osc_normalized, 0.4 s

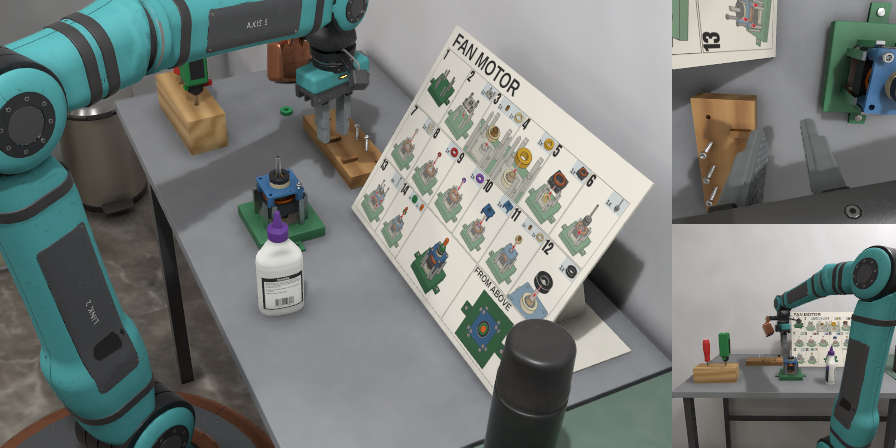R 513 83 133, -1 0 -100, -100 0 1, 28. Camera -248 -828 889, 50 60 -62, 77 -64 0

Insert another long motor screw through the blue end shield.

[0.468, 0.168, -0.150, 0.007, -0.006, -0.307, 0.49]
